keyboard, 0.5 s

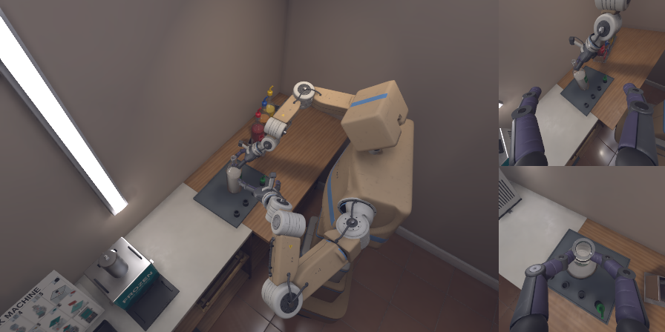R -72 1107 867, -69 72 10, 15 0 99, 20, tips 0 -18 145, 0 19 146. L 36 910 616, -22 53 82, 97 23 11, 126, tips 0 75 146, 0 -74 147. Base. Camera 1397, 0 80 61, 100 0 0

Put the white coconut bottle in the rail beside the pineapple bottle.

R> d76 r34 w65 e6 x15 L> w1
